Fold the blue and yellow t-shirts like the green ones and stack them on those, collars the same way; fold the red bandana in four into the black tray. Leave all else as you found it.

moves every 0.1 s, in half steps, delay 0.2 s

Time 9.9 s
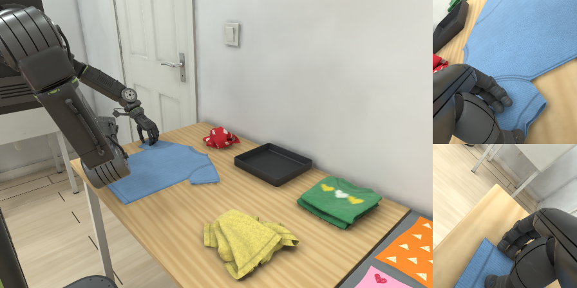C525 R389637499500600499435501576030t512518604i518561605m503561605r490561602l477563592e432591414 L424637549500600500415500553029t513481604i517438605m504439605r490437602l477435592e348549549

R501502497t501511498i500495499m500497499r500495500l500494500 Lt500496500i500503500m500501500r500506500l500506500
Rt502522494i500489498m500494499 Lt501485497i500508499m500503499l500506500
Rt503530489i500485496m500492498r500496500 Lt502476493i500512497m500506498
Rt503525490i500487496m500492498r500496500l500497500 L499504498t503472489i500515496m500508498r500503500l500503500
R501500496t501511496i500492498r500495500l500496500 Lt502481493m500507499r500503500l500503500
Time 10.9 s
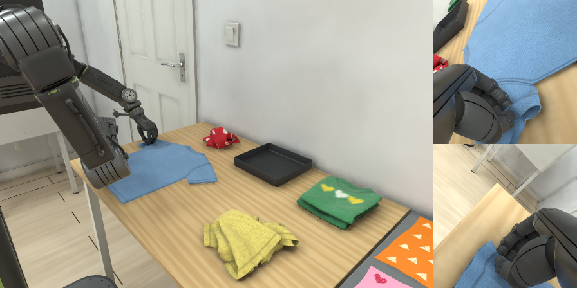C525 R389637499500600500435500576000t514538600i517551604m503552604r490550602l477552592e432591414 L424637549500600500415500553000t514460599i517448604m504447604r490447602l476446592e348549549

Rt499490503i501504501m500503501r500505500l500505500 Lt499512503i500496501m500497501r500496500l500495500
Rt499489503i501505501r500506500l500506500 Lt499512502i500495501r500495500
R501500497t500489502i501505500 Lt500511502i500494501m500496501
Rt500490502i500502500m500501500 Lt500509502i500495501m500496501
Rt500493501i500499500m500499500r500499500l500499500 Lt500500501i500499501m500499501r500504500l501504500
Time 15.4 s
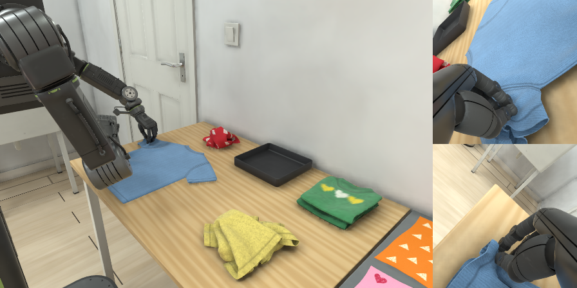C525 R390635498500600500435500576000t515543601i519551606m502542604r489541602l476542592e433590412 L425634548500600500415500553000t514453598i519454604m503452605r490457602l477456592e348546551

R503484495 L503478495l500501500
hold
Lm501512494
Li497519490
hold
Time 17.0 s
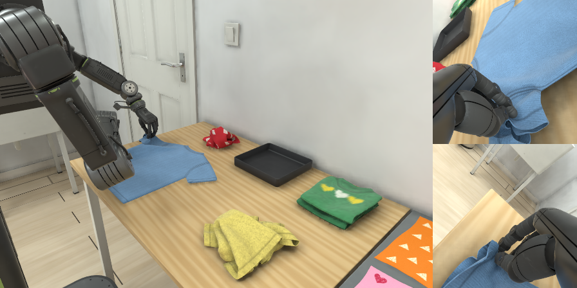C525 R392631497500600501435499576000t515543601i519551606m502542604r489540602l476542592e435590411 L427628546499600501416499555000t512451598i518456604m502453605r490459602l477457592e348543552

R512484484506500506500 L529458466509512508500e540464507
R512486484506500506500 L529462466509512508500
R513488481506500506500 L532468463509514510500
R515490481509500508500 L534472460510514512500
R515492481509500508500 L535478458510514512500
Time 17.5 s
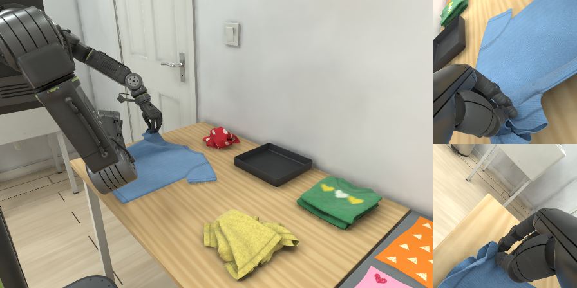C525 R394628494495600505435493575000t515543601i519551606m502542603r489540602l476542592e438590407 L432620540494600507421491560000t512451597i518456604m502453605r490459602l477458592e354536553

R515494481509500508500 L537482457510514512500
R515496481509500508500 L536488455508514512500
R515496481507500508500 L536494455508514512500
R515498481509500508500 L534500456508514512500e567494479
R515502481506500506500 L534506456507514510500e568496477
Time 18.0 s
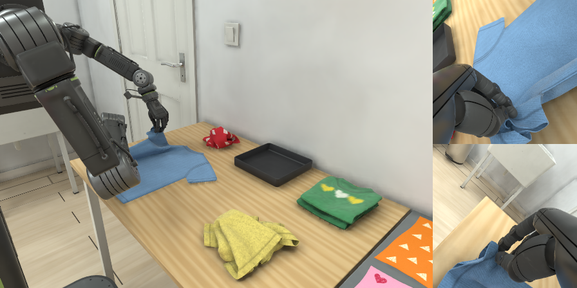C525 R396627491491599510435486575000t515544600i519551607m502541603r489540602l476542592e441589401 L438616534488598513427482566000t512451597i518456604m502453605r490459602l477458592e365532552

R515504481508500506500 L535512458507512510500e567502473
R515506481508500506500t504525482 L535516458507512510500
R513506481509500508500m502492496 L533518458507512510500
R512508484507500508500r500499500 L530522461507512510500
R510510486507500508500i497473487l501499500 L527522465505512509500
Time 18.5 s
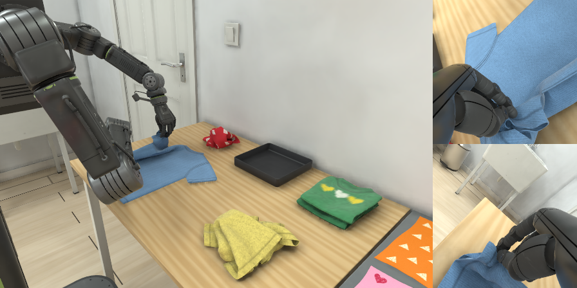C525 R399627488486598516436479574000t515547599i519550606m502542604r489540602l476542592e443588395 L446618525481596520436473572000t512451597i518456604m502453605r490459602l477458592e377532548

R509510487506500506500t504524482m503491495 L524526470505510509500
R507512489506500506500r500499500 L523526472504510507500
R507512489506500505500i497472486l500499500 L520528475504510507500
R508512491506500505500 L518528478504510507500
R506510492506500505500 L514528479504508507500
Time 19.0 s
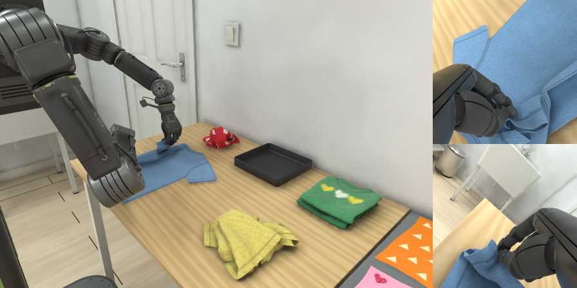C525 R401629486481596520437472573000t514548599i518551607m502541604r489539602l477541592e445587391 L451623519476594525444466575000t512451597i518456604m502453605r490459602l477458592e387536541

R504510492506500505500 L514526483504506507500
R504512492 L510524486504506505500
R502512493503500503500 L509524487504504505500
R503512495503500503500 L507524489504504505500
R503510495 L507524489504504505500
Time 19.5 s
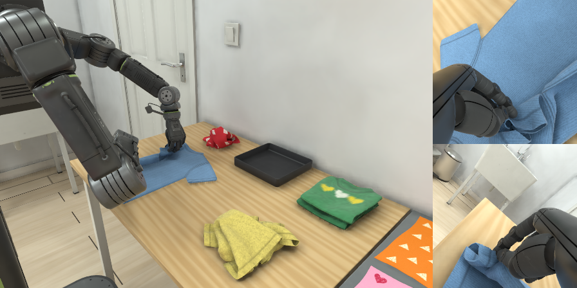C525 R403631484478595523438468572000t514548599i519551607m502541604r489539602l477540592e447586388 L454629516473592528449462577000t512451597i518456604m502453605r490459602l477458592e393540534

R501508496 L504518492
hold
hold
hold
hold
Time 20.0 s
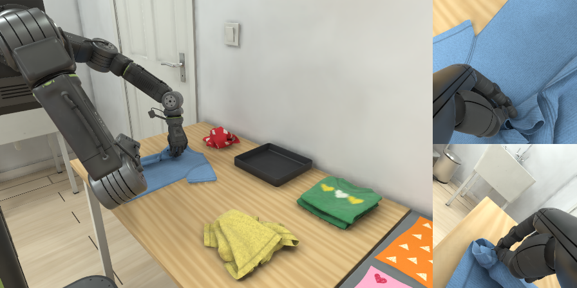C525 R403633483477594525438466571000t514549599i519551607m502541604r489539602l477540592e447585388 L455633514471591530452459578000t512451597i518456604m502453605r490459602l477458592e396544530

hold
hold
R498498501
L498500501
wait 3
R494500502 L495498504505500503500
R492500502 L494498508508500506500
R491502505 L493498513511500509500
R491502505 L494500514512500511500
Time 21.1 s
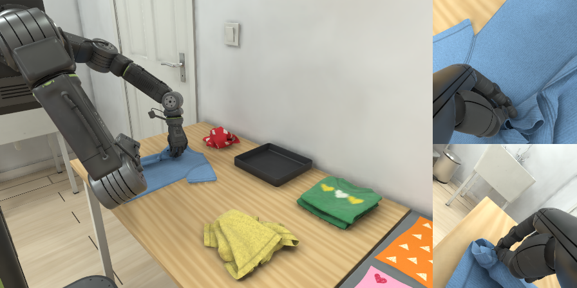C525 R403633484477594525438466571000t514549599i519551607m502541604r489539602l477540592e447586388 L455633514471591531452458577000t512451597i518456604m502453605r490459602l477458592e397544529

R491502505 L494500514512500511500
R493500504 L494498514512500511500
R493500504 L492498515512500511500
R491500505 L494498514512500511500e517496480
L495498510e514496485
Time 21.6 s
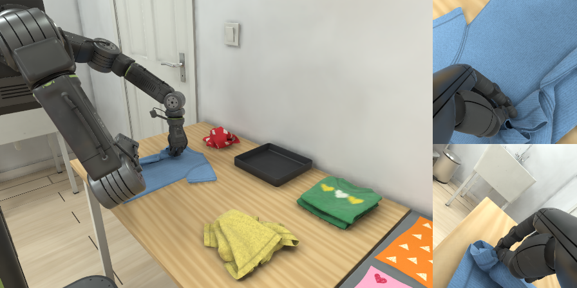C525 R402634485477594525438466571000t514549599i519551607m502541604r489539602l477540592e446586389 L454633517465586537455450574000t512451597i518456604m502453605r490459602l477458592e399544527

hold
hold
hold
hold
R495494504497500499500 L488488510498496494500
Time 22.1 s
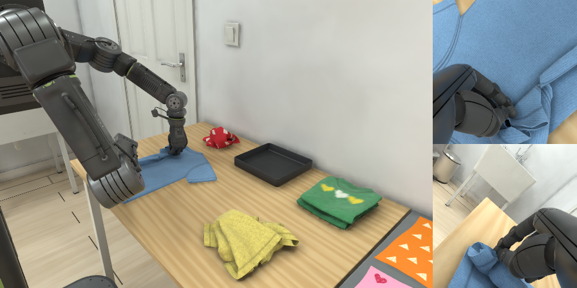C525 R401634486477594525438466571000t514548599i519551607m502541604r489539602l477540592e446586390 L453633520461582542458444571000t512451597i518456604m502453605r490459602l477458592e401543525

R490488509496500495500 L481476519494492487500
R487484512494500494500 L473464527492488481500
R486482515491500490500 L468460531492486480500
R484484515491500490500 L466460532490484480500
R484484517491500490500 L464464534490484480500
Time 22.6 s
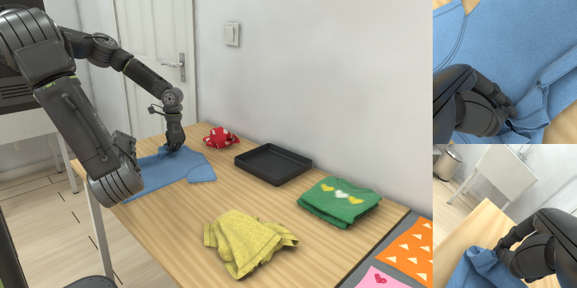C525 R400632487479595522438469572000t514549599i519551607m502541604r489539602l477540592e445587391 L451629522465585538451448571000t512451597i518456604m502453605r490459602l477458592e397540531

R484488517491500490500 L463470537488486481500e431474555
R483490520491502490500 L461476542488486481500
R481494520491502490500 L457484545488488481500
R479496521491502490500 L455490545488488481500
R479498519491500490500 L455494545488488483500
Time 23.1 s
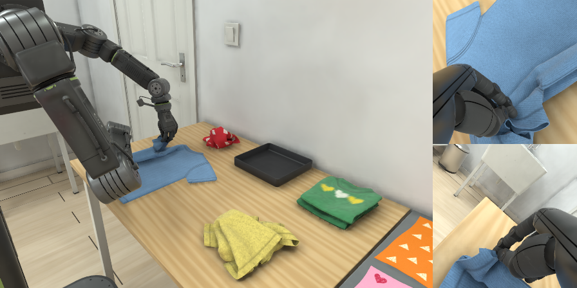C525 R397630490485598516436478574000t514549599i519551607m502541604r489539602l477540592e442589397 L444624529473592529439461569000t512451597i518456604m501453605r490459602l477458592e384533543

R481500519491500492500 L459498542488488483500
R482502516494500494500 L462504539490490486500
R484504515494500494500 L468508533490492488500
R488506510 L478510524493494492500
R491506505496500495500 L487510512494496494500
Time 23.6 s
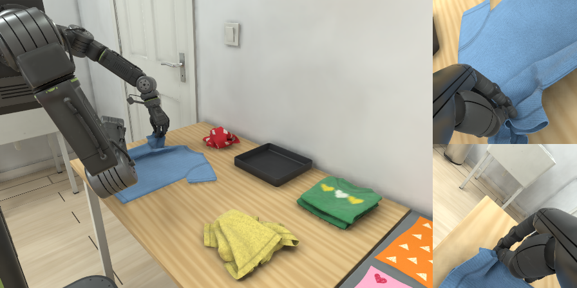C525 R394630494490599511435485575000t514548599i519551607m502541604r489539602l477540592e439590403 L437623537482596520430473566000t512451597i518456604m501453605r490459602l477458592e369534550

R499504496503500501500 L499506498501500502500
R505502490508500506500 L510500484509502510500e533488492
R512498484512500511500 L523494472515506516500e559478486
R514494479515500514500 L531490465519506519500e571474480
R516492478515500514500 L534490462519506519500e574478475
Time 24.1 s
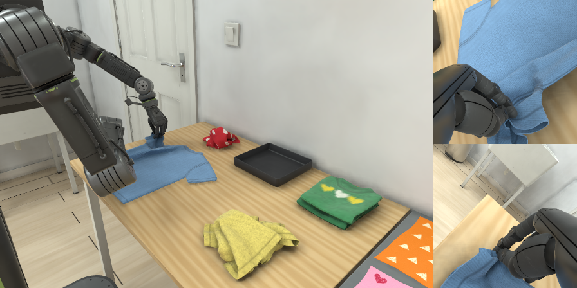C525 R393631495490599510435486575000t514548599i519551607m502541604r489539602l477540592e437590405 L435625539482597518429475566000t512451597i518456604m501453605r490459602l477458592e366536551

R518494478515500514500 L534490462519506519500
R518496478515500514500 L534496462519506519500
R516500478515500514500 L532502463517506520500
R516502478515500514500 L532508463517508520500
R516504478515500514500 L531512465515508521500
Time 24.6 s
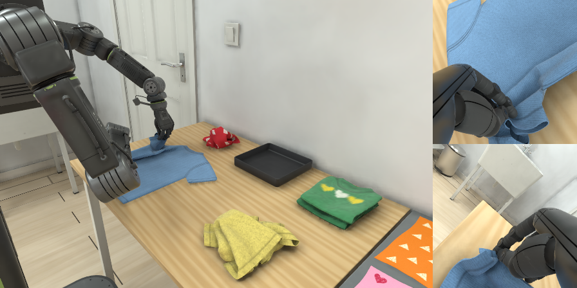C525 R396630491481596520437472573000t514548599i519551607m502541604r489539602l477540592e441589397 L442624532471591531436458564000t512451597i518456604m501453605r490459602l477458592e380532546

R515506481515500514500 L529516466514508519500
R514506483512500513500 L528516468514508519500
R512506484511502509500 L525518471513506515500
R512506486509502508500 L521520475510504514500e540534452
R509506489 L516522478510504512500
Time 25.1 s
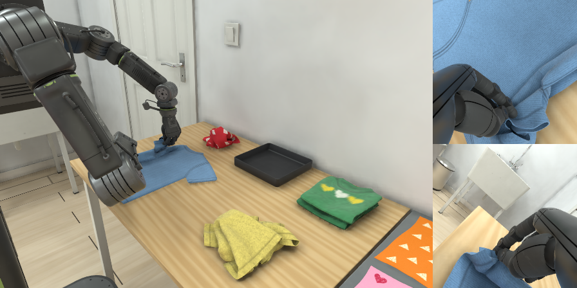C525 R399631488472592529440460569000t514549599i519551607m502541604r489539602l477540592e446586391 L447627527461582541446443562000t512451597i518457604m502453605r490459602l477458592e393534537

R507508489506500505500 L514522483507504510500
R505508490504500505500 L512522484509504510500
R506506492504500505500 L512522486507504508500
R505504494503500503500 L507516489506504506500
hold
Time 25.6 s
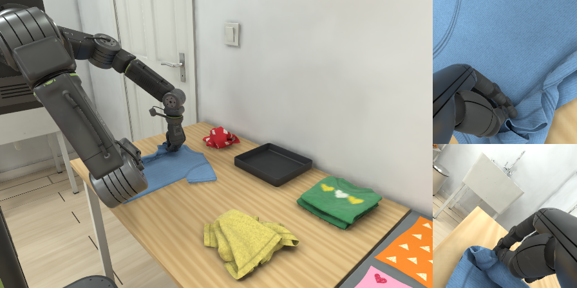C525 R401632486469589533442455568000t514549599i519551607m502541604r489539602l477540592e448585388 L450631523456576547453435560000t512451597i518457604m502453605r490459602l477458592e400540528

hold
R497500499
hold
hold
hold
hold
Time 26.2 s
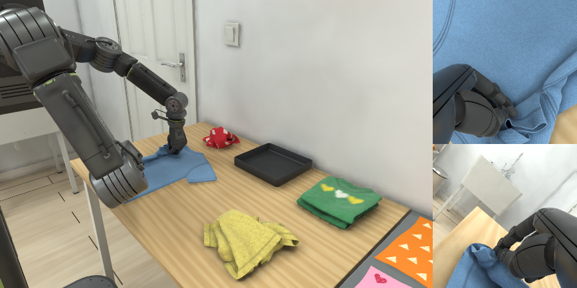C525 R401633486468588534443453567000t514549599i519551607m502541604r489539602l477540592e448585388 L451632522455574549455433559000t512451597i518457604m502454605r490459602l477458592e402543524

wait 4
R497498499497500497500t503522484i496474488 L499498498497498497500t506482486
R497498499494500495500t502512492i497479491m502495497r500502500l500502500 L499496498494498494500t504491495i499511495m502507496r500497500l500497500
R497496499491500492500t499490503i498493497m501505500r500506499l499510500 L499494498491500490500t501512504i500498500m502498499r500491500l500492500
R497496499491500492500t498484505i498495498m501505501r500507500l501504499 L497494499488500489500t501519507i500495502m501498500r500493500l500493500
R499496498491500490500t498476506i499501498m501511501r500512500l500513500 L497496499488500487500t501528507i499489501m502492500r500492500l500489500
R499496498491500490500i499497498m502506501r500506501l500504500 L497496499488500489500t501527508i499493501m502496500r500497500l500496500
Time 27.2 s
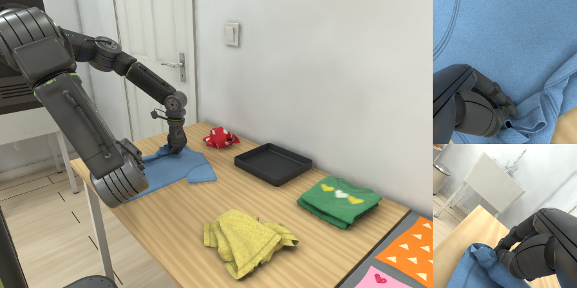C525 R401633485470590532441457568000t514547599i519552607m502543604r490542602l476545592e448585388 L452632522457577547453437561000t512452597i519454604m502453605r490454602l477453592e401542525

R500496500491500490500t499486502i500506500m501508501r500508500l500506500 L497496499488500489500t501523503i499491500m501492499r500492500l500493500
R499498498491500490500t500489500i500510500m500510500r500509500l500508500 L499496498488500489500t500510500i500492500m500492500r500491500l500492500
R501498497488500489500t500493500m500508500r500509500 L501496497483500484500t499504500i500494500m499493500r500491500
R504500492485500486500r500507500l500508500 L503498495480500481500r500495500
R508500491482500483500t500499500 L504498492476500478500t500499500
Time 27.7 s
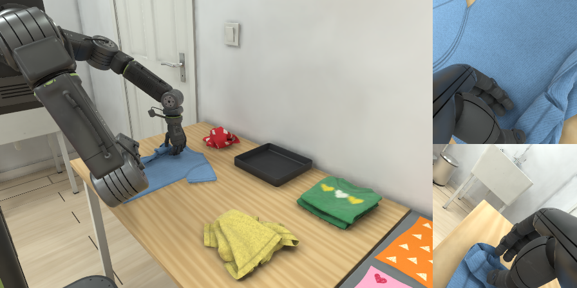C525 R402632485476594526439465571022t512521605i518555605m504557605r489555602l477556592e448585389 L452632521463584540448446566027t513482605i518442605m504442605r490443602l477442592e397542530

R509500489481500481500 L504498492476500476500t500499500
R509500489481500481500 L506498492475500474500
R509500489480500481500 L506498492475500474500
R507500489480500481500 L506498492473500475500
R508500491481500481500 L506500492476500476500
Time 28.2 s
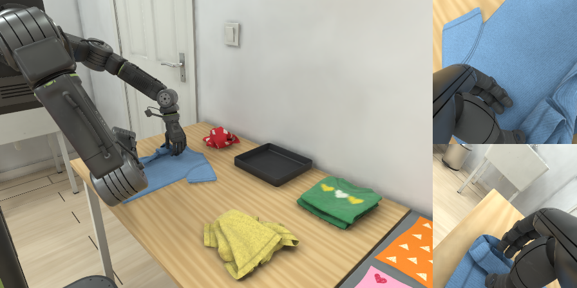C525 R404633483487598514436481574028t512519605i518560605m504559605r489560602l477561592e447586390 L453632520476594526442465574028t513481605i518440605m503440605r490440602l477439592e390544535

R506500492487500485500 L504500492482500483500
R503500495
hold
hold
hold
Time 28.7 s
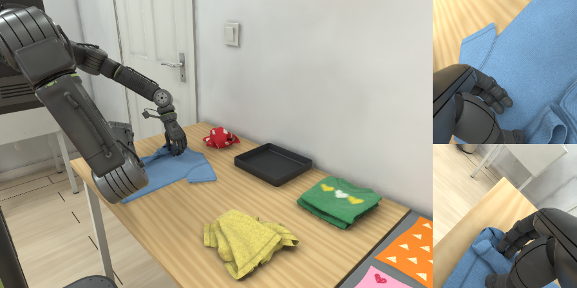C525 R405633481496600504434494575028t512519605i518560605m504559605r489560602l477561592e447586393 L455632518488598513439482577028t513481605i518440605m503440605r490440602l477439592e384548538

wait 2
R504502492497500499500 L496486501494498494500
R508504485495500497500 L496474501486496488500
R512504479494500494500 L493466504480494481500
R514504477494500494500 L490468507479494479500
R516504476 L485474513482494483500
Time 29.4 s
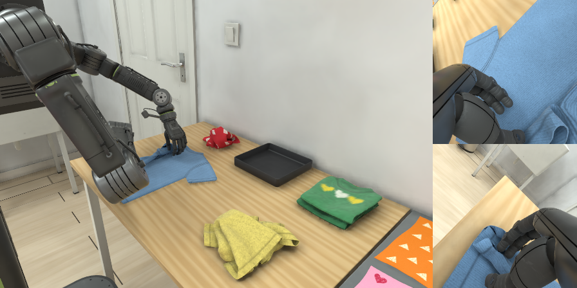C525 R406633481497600504434495575028t512519605i518560605m504559605r489560602l477561592e447586393 L455631518490599511438485577028t513481605i518440605m503440605r490440602l477439592e382549539

R516504476 L482480516485496486500
R518502476 L479486521490496488500
R520502475 L474492523491496492500
R522498476 L470496526492496494500
R521494475 L470496526492498494500
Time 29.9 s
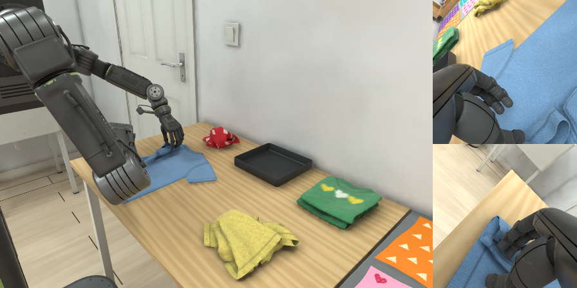C525 R409634476500600500434500575028t512519605i518560605m504559605r489560602l477561592e449585390 L453626520502600498434503575028t513481605i518440605m503440605r490440602l477439592e373550543

R523484474 L470498526492498494500
R525474471 L470496526493498492500
R527466471 L470498526493498492500e467504508
R525462471 L472498525494498494500
R517470480 L479498519494498495500
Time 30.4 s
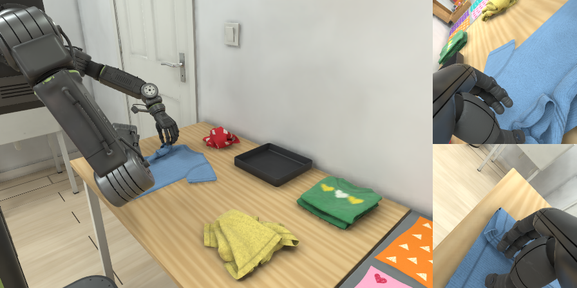C525 R413632471500600500434499575028t512519605i518560605m504559605r489560602l477561592e452582384 L448625525506600493433510574028t513481605i518440605m503440605r490440602l477439592e365552545

hold
hold
hold
R499498498
hold
